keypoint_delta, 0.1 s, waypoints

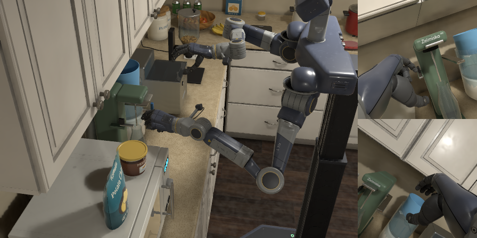R 4 789 1535, -70 72 3, -71 -70 8, 62, tips 15 10 125, 21 86 126, 4 87 125, -12 86 122, -27 85 110. L -115 948 1344, -51 70 50, 76 64 -12, 44, tips 15 -5 125, 15 -86 125, 6 -43 74, -10 -40 66, -21 -39 60. Camera 2177, 0 57 82, 100 1 0

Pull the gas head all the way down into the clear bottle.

R493527473466476503499488498t500504500i500495500m500494500r500494500l500500499 L488483493489504481509508502t500496500i500506500m500500499r500500501l501500500
